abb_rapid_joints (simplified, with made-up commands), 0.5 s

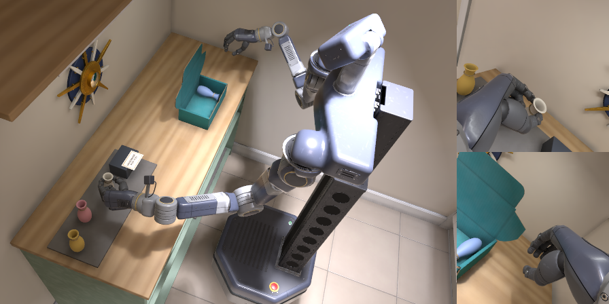R joints 84 37 -38 92 70 -75 -43, 473 -473 176, 41 9 -91, 89 18 42, 24, tips 15 27 124, 21 66 125, 4 66 126, -12 67 122, -28 69 109. L joints 1 23 37 84 46 -49 15, 631 329 155, 70 -63 -33, -68 -73 -5, 8, tips 15 -29 124, 17 -60 125, 7 -44 69, -10 -40 61, -21 -39 56. Torso joints 582. Base. Camera 192 903 1234, 8 -62 -78, -94 -31 14
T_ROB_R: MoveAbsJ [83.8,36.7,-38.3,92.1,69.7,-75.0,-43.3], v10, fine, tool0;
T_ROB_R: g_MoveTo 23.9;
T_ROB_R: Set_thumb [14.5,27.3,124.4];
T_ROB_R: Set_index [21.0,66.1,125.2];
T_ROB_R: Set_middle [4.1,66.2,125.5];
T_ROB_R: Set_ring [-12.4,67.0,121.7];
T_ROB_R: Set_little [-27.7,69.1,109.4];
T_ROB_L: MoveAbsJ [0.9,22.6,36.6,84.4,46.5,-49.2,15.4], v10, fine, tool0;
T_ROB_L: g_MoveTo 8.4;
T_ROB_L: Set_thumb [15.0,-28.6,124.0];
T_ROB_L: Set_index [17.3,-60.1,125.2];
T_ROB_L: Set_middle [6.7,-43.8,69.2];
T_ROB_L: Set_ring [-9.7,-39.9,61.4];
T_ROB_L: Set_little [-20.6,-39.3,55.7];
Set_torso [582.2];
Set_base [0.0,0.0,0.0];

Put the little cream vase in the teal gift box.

T_ROB_R: Set_thumb [14.6,27.0,124.4];
T_ROB_R: Set_index [21.0,66.3,125.2];
T_ROB_R: Set_middle [4.1,66.3,125.7];
T_ROB_R: Set_ring [-12.5,66.9,121.8];
T_ROB_R: Set_little [-27.6,69.3,109.1];
T_ROB_L: MoveAbsJ [6.0,23.1,32.9,94.2,53.2,-64.9,1.6], v200, fine, tool0;
T_ROB_L: g_MoveTo 0.0;
T_ROB_L: Set_thumb [18.5,-56.6,114.0];
T_ROB_L: Set_index [20.3,-34.1,113.2];
T_ROB_L: Set_middle [6.7,-43.9,63.9];
T_ROB_L: Set_ring [-9.7,-40.4,58.1];
T_ROB_L: Set_little [-21.1,-40.4,52.7];
